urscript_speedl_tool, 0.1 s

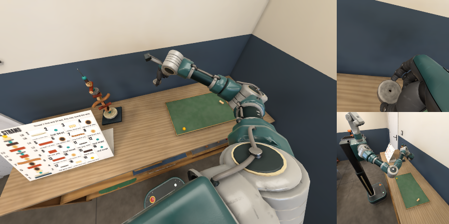R -65 430 527, -37 93 1, 3 0 100, 30, tips 15 16 124, 15 76 125, 7 45 63, -10 42 56, -22 42 51. Base. Head -28 55. Camera 688, 0 82 57, 100 0 0

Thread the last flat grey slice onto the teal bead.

speedl(in_tool([0.229, -0.041, -0.047, 0.16, 0.00, -0.37]), a=5)
rq_move(216)
set_thumb([0.000, 0.000, 0.000])
set_index([0.000, 0.000, 0.000])
set_middle([0.000, 0.000, 0.000])
set_ring([0.000, 0.000, 0.000])
set_little([0.000, 0.000, 0.000])
set_base([0.000, 0.000, 0.00])
set_head([0.00, 0.00])
